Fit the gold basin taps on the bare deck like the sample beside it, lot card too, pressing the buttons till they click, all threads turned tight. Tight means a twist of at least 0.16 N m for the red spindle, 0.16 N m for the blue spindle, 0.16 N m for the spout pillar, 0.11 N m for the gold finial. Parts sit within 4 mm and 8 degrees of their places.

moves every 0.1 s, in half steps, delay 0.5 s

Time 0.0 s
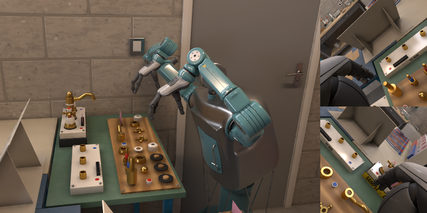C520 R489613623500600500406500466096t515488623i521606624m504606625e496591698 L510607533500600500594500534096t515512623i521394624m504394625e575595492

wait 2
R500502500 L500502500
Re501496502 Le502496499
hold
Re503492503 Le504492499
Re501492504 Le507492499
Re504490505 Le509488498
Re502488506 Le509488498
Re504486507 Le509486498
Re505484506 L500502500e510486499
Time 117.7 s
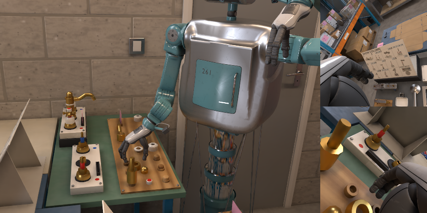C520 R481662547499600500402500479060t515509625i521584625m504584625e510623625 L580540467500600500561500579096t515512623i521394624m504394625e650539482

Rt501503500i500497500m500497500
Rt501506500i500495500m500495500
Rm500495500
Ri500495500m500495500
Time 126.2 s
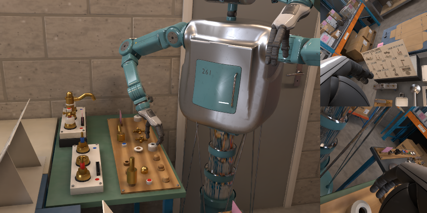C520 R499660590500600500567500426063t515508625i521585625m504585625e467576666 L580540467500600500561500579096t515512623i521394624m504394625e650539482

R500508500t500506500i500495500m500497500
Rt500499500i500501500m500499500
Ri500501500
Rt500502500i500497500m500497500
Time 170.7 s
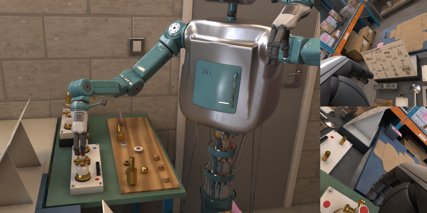C520 R436638518500600500504500400027t515526625i521568626m504568625e472598600 L580540467500600500561500579096t515512623i521394624m504394625e650539482

Rt500505500i500494500m500495500
Rt500505500i500494500m500495500
Rt500505500i500494500m500495500
Rt500505500i500493500m500495500
Rt500505500i500493500m500495500
Rt500505500i500494499m500495500
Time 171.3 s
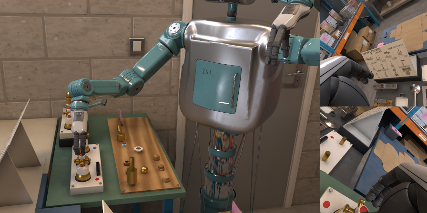C520 R436638518500600500504500400018t515530625i521563626m504564625e472598600 L580540467500600500561500579096t515512623i521394624m504394625e650539482

Rt500505500m500495500
Rt500503499i500497499m500499500
R494506500t501511496i499493497m501497498
R490514498t501513495i499491497m501497498
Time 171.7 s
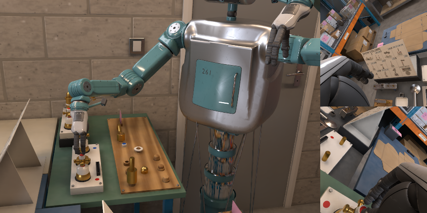C520 R436638518500600500504500400006t515536625i521556626m504558625e472598600 L580540467500600500561500579096t515512623i521394624m504394625e650539482

R492520497t500503499i499496499m500499500
R497520497
R500526500t501506498i499495498m500499500
R500532503t502516494i499488495m500496498
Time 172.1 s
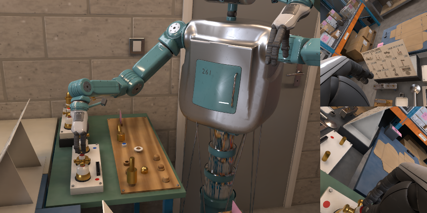C520 R436638518500600500504500400000t515540625i521552626m504553625e472598600 L580540467500600500561500579096t515512623i521394624m504394625e650539482

R500534503t503525488i498482491m501493496
Rt503523490i498482492m500495497
Rt502521491i498486493
Rt503522490i498486493
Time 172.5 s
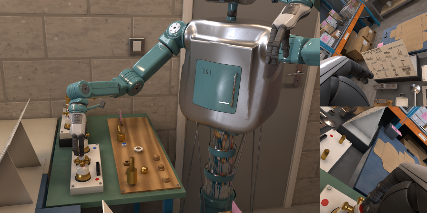C520 R434640517500600500504500400000t515542624i521551626m504552625e472598598 L580540468500600500561500579096t515512623i521394624m504394625e650539482

R498528501
R496504501t504513494i502492496m500503500
R499480508t503495499i503508500m500513502
R515482545500506500500t502482501i501514500m500518502
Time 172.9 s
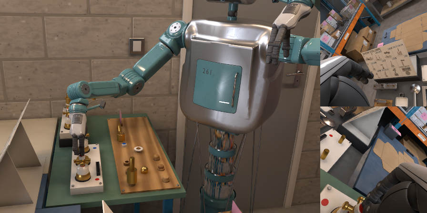C520 R434640517500600499503499400000t515543624i522549625m505548623e472598598 L580540468500600500561500579096t515512623i521394624m504394625e650539482

R534498586500512500500t501481502i501516501m500513501e521552592
R544522610500514500500i501514501m500511501
R544534613500514500500
R545538614500514500500
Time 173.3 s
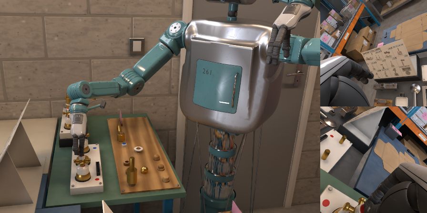C520 R435640517500600500504500400000t513543623i518550625m504549623e472598598 L580540468500600500561500579096t515512623i521394624m504394625e650539482

R548538614502514499500t500499500
R548538614502514499500e563518614
R545538614500514500500
R544538613502514499500
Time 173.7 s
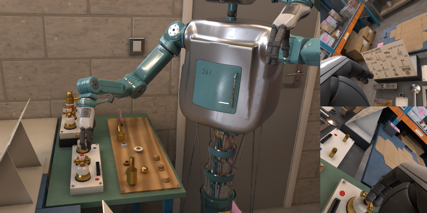C520 R440640532500600500497500400025t515526624i521566626m504566625e475606615 L580540468500600500561500579096t515512623i521394624m504394625e650539482

R547538613502514499500
R547540613502514499500e591482594
R545538608502514499500
R536530588502512499500
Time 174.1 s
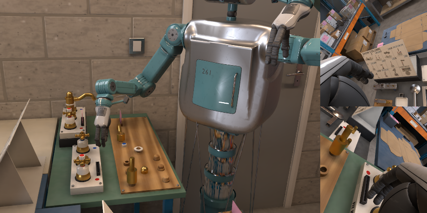C520 R450648557500600500486500401031t515524624i521570626m504570625e487612641 L580540468500600500561500579096t515512623i521394624m504394625e650539482

R525522563500508500500
R513514534500504500500
hold
hold
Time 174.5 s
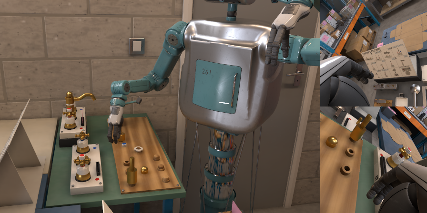C520 R460655581500600500476500403031t515524624i521570626m504570625e504610663 L580540467500600500561500579096t515512623i521394624m504394625e650539482

hold
R501520502
R501540502502500499500
R502544499
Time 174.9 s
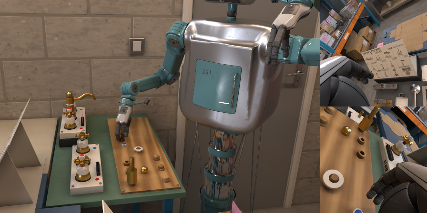C520 R466660595500600499469499405031t515524624i521570626m504570625e516605674 L580540467500600500561500579096t515512623i521394624m504394625e650539482

R499534498
R500520500
hold
hold
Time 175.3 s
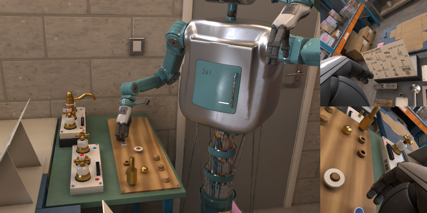C520 R466662595500600500469500405031t515524624i521570626m504570625e516606673 L580540467500600500561500579096t515512623i521394624m504394625e650539482

Rt500503500i500496500m500497500
Rt500506500i500494500m500495500
Ri500494500m500495500
Rt500505500i500493500m500494500
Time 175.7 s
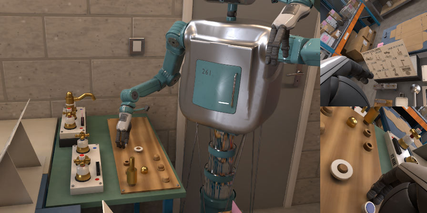C520 R466669595501600500469500405031t515524624i521569626m504570625e517607672 L580540467500600500561500579096t515512623i521394624m504394625e650539482

Rt500504500i500493500m500495500
Rt500504500i500493500m500494500
Rt500499500m500499500
Rt500506498i499495498m500498499
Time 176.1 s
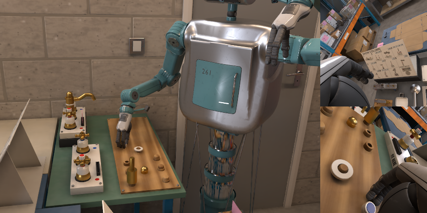C520 R466669595501600500469500405024t515528624i521566626m504567626e517607672 L580540467500600500561500579096t515512623i521394624m504394625e650539482

Rt501512496i499493497m501497498
Rt502516495i499492496m501496498
hold
Rt501511497i499492498
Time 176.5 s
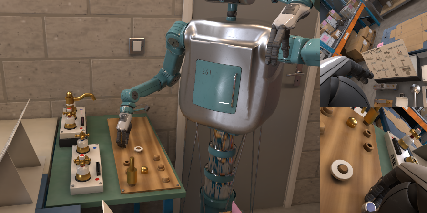C520 R466669595501600500469500405016t515530625i522561627m504562626e517607672 L580540467500600500561500579096t515512623i521394624m504394625e650539482

Rt501509498i500494499
hold
Rt501511497i500493497
R499498498t501513496i499492497m500495498
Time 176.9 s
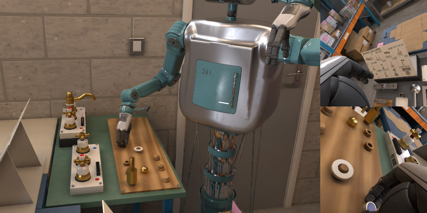C520 R466669595501600500469500405014t515532624i521560625m504562625e517607672 L580540467500600500561500579096t515512623i521394624m504394625e650539482

R493476495t501514496
R481452490t501510498i499495499m500496499
R454438474e454504484
R428434459
R415430449t501510497i500494498
R412432449
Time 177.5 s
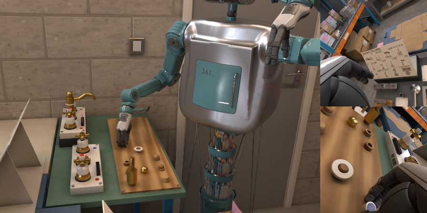C520 R466669595501600500469501405014t515531624i522559625m504562625e517607672 L580540467500600500561500579096t515512623i521394624m504394625e650539482

R412430449
R413430451
R415432449
R420440453
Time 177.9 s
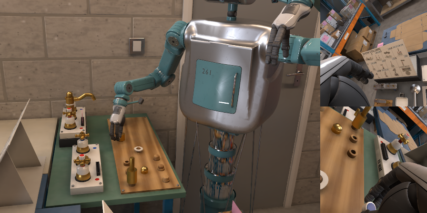C520 R457657590501600500469500405015t515532625i521560626m504562626e507607668 L580540468500600500561500579096t515512623i521394624m504394625e650539482

R439470465e454488450
R463502479t501511497i499493498m500495498
R484512490t501513496i499492497
R495506497500500503500t501511497
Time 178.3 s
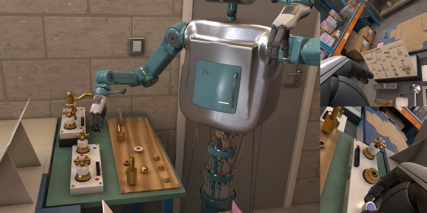C520 R438642579501600500469501405014t515532624i522560626m504562626e486605658 L580540467500600500561500579096t515512623i521394624m504394625e650539482

Rt501509497i499494498m500496498
hold
R500502500
R501514502
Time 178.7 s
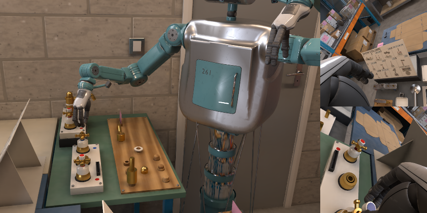C520 R425635572501600501469501405014t515532624i522560626m504562626e475602647 L579540467500600500561500579096t515512623i521394624m504394625e650539482

R503526500
R503528500
R501524502
R501518502
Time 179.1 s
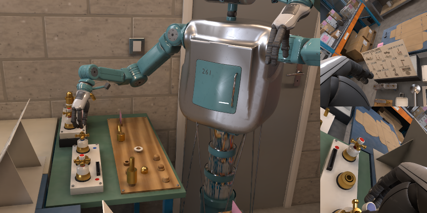C520 R424636571500600501469500405014t515531624i521559626m504562625e475602647 L580540467500600500561500579096t515512623i521394624m504394625e650539482

R500514500
R499508498
hold
R500502500
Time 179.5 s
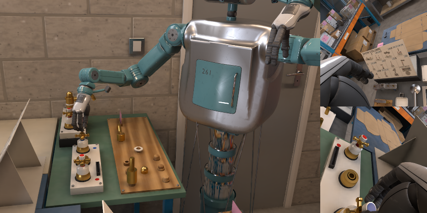C520 R424640571500600500469500405014t515531624i521559626m504562625e477603647 L580540467500600500561500579096t515512623i521394624m504394625e650539482

hold
Rt500508498i500496499m500498499
Rt500503500i500499500m500499500
R500502500500498500500t500499500i500501500m500501500
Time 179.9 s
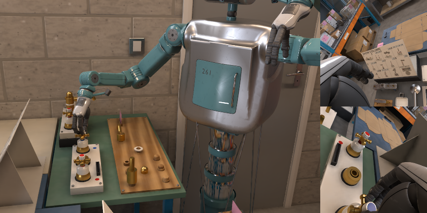C520 R424643571500600500469500405014t515531624i521559626m504561625e477604647 L580540467500600500561500579096t515512623i521394624m504394625e650539482

R500500500500496500500t500499500i500501500m500501500
R500498500t500498500i500502500m500502500
R500490500500500500500t500498500i500502500m500503500
R500480500500504500500t500495500i500506500m500505500
R500474500t500496500i500506500
R500476500t500498500
R500486500
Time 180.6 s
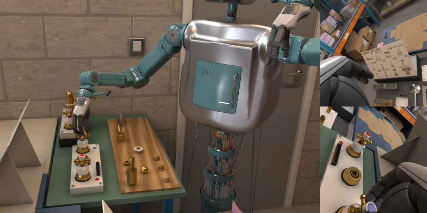C520 R424643571500600500471500404017t515530624i522561626m504563625e477604647 L580540467500600500561500579096t515512623i521394624m504394625e650539482

Rm501500500
hold
R500500500
Rt500504500i499495500m500497500
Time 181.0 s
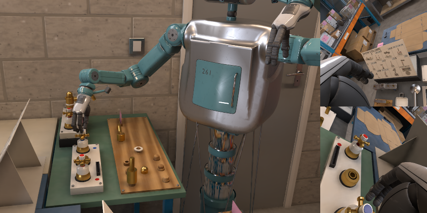C520 R424640571500600500469500405026t515526624i522566626m503567625e476603647 L580540467500600500561500579096t515512623i521394624m504394625e650539482

Rt500505500i499493499m500495500
Rt500505500i500493499m500495500
Rt500505500i500493500m500495500
Rt500504500m500495500
Rt500504500i500495500m500495500
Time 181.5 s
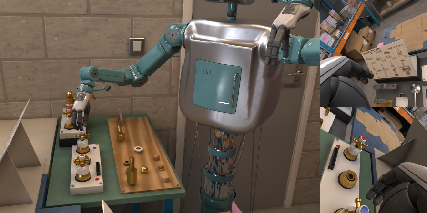C520 R424638571500600500469500405027t515526624i522568626m504568625e476602647 L580540467500600500561500579096t515512623i521394624m504394625e650539482

Rt500505500i500493500m500495500
Rt500505500i500494500m500495500
Rt500505500i500495500m500495500
Rt500505500i500497499m500494500
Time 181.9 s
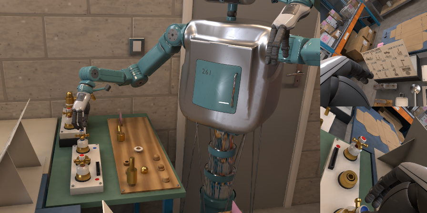C520 R424638571500600500469500405014t515532624i521559626m504562625e476602647 L580540467500600500561500579096t515512623i521394624m504394625e650539482

R498500501t500505500
R493504501t500503499i500497499m500499499
R489508502t501511496i499492497m500497498
R492512499t501513495i499490496m500496498
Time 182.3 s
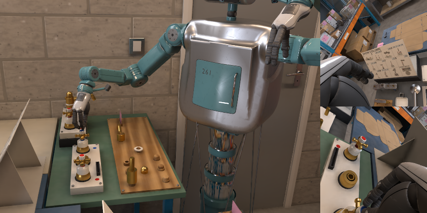C520 R424638571500600500469500405002t515537625i521553626m504556626e476602647 L580540467500600500561500579096t515512623i521394624m504394625e650539482

R497516500t500504499i500496499m500499500
R500516500t501502499i500497499
R498520501t501506498i499495498m500499500
R498528501t502516494i498489495m500496498
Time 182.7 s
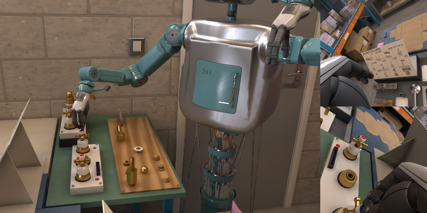C520 R423639572500600501469500405000t515541625i521551626m504551625e476602647 L580540467500600500561500579096t515512623i521394624m504394625e650539482

R501532502t503525489i498484492m500493496
hold
R498532501
hold
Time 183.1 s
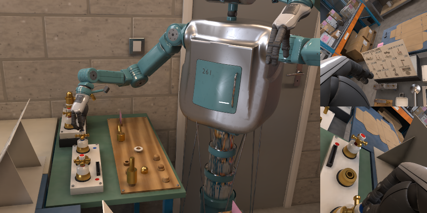C520 R423640571500600500469500405000t515541624i521550625m504550625e476603646 L580540468500600500561500579096t515512623i521394624m504394625e650539482

hold
R498504501
R501480507502502499500t503515493i499491495m501500499
R514476544499514498500t502499499i500507501m500508501
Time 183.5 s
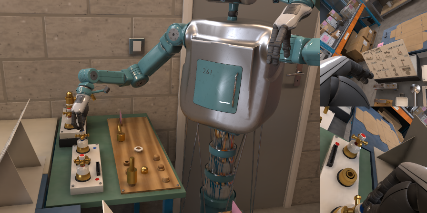C520 R423640571499600500469500405000t514542624i521549625m504548623e476603646 L580540468500600500561500579096t515512623i521394624m504394625e650539482

R530484585498528501500t502488501i500513501m500511501e555506574
R538502609498536501500t501486502i501514501m500511501e582514583
R539516614500538500500i500508500m500509502e596514576
R538522615502538499500m500505501e604512566
R539520617502538499500t500498500
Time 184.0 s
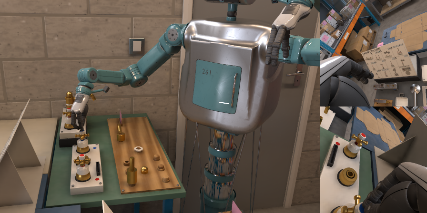C520 R423639572500600501469501405000t513544623i521550625m504549624e475602647 L579540467500600500561499579096t515512623i521394624m504394625e650539482

R541520615500538500500
R541522615500538500500
R539522614502538499500
R538522615502538499500
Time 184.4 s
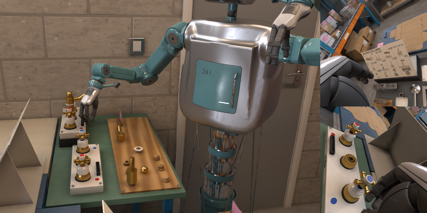C520 R430639593500600500447500415015t515532624i521564626m504561625e491604663 L580540468500600500561500579096t515512623i521394624m504394625e650539482

R538522615500538500500
R541520615500538500500
R539520614503536500500
R537520608503534500500e570488490
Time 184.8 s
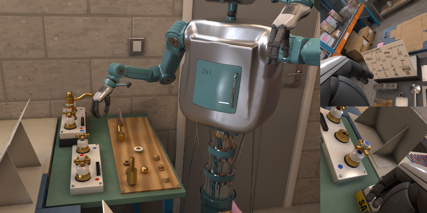C520 R438643617500600499426499433018t515530624i521563626m504563625e515605674 L580540467500600500561500579096t515512623i521394624m504394625e650539482

R530518587502530499500
R522512563500522500500
R512506532
R505502512502504499500
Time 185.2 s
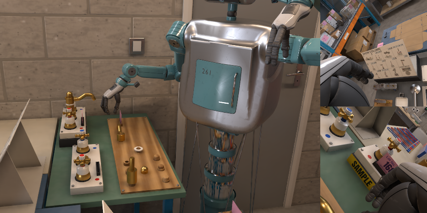C520 R447647642500600499410500457018t515530624i521563626m504563625e536602676 L580540467500600500561500579096t515512623i521394624m504394625e650539482

hold
R499500498500500500500
hold
hold
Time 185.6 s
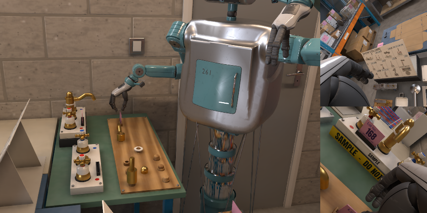C520 R453651661500600499403500477018t515530624i521563626m504563625e548599675 L580540467500600500561500579096t515512623i521394624m504394625e650539482

R500522497
R499542496
R499544496
R499534498
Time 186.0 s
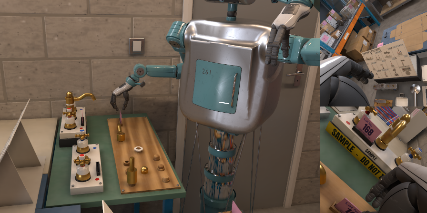C520 R454651663500600500402500479018t515530624i521563626m504563625e548599675 L580540467500600500561500579096t515512623i521394624m504394625e650539482

R500520500
hold
hold
hold
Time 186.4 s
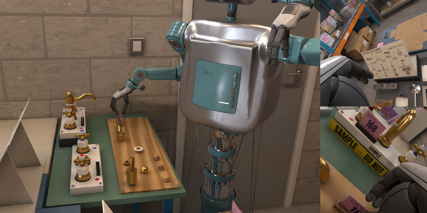C520 R454656662500600500402500479018t515530624i521563626m504563625e548600673 L580540467500600500561500579096t515512623i521394624m504394625e650539482

Rt500505500i500494500m500495500
hold
Rt500505500i500493500m500494500
Rt500505500i500493500m500494500
Rt500504500i500493500m500494500
Rt500504500m500494500
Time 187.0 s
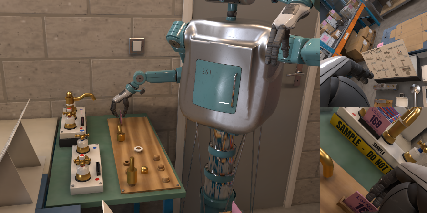C520 R454660662500600500402500479018t515530624i521563626m504563625e548602672 L580540467500600500561500579096t515512623i521394624m504394625e650539482

Rt500504500i500496499
Rt500502499i500496498m500499499
Rt501507497i500493497m501498498
Rt501512496i499491497m501497498
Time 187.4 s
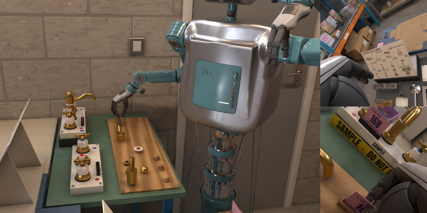C520 R454660662500600500402500479006t515536624i521556626m504557626e548602672 L580540467500600500561500579096t515512623i521394624m504394625e650539482

Rt501514495i499490497m501496498
hold
Ri499490496m500496498
hold
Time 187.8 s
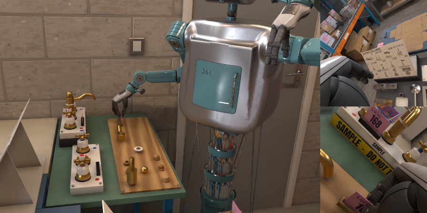C520 R454660662500600500402500479000t515538625i521552626m504552626e548602672 L580540467500600500561500579096t515512623i521394624m504394625e650539482

hold
R500472500
R500442497
R499422480
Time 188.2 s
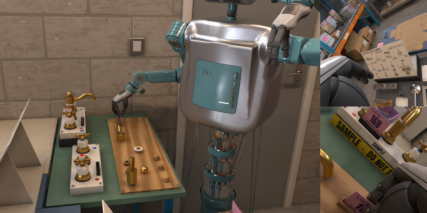C520 R454660662500600500402500479000t515539624i521551626m504552625e548602672 L580540467500600500561500579096t515512623i521394624m504394625e650539482

R498420457
R496444425
R492474396
R489492380e457532484
R490500377e438512508
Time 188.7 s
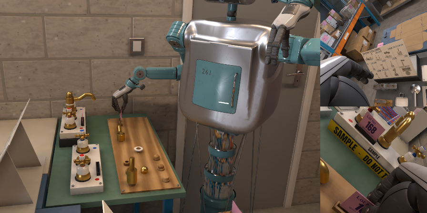C520 R454652661500600500402500479000t515539624i521550626m504552625e548600674 L580540467500600500561500579096t515512623i521394624m504394625e650539482

R492506377e432520498
R494506376e435542461
R493504375
R491504376
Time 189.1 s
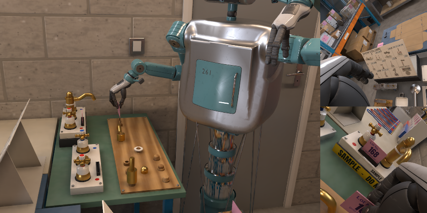C520 R453642644500600500402500479000t515539624i521550626m504552625e545603672 L580540467500600500561500579096t515512623i521394624m504394625e650539482

R491504376
R492504377
R492504377
R493504375e443520412
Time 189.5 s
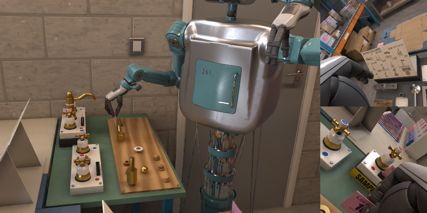C520 R451643617500600500402500479000t515539624i521550626m504552625e532609669 L580540468500600500561500579096t515512623i521394624m504394625e650539482

R493504375e437508417
R491504379e444502413
R492504377e444494413
R494504376e449488412
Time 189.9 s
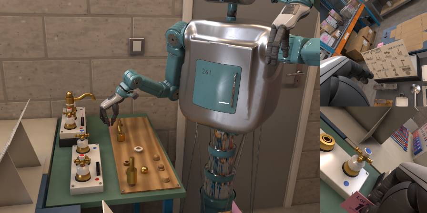C520 R449644591500600500402500479000t515539624i521550626m504552625e520620650 L580540467500600500561500579096t515512623i521394624m504394625e650539482

R494504379t502513495e447480414
R493504385e450474417
R493502406e458472433
R497502432e468476454
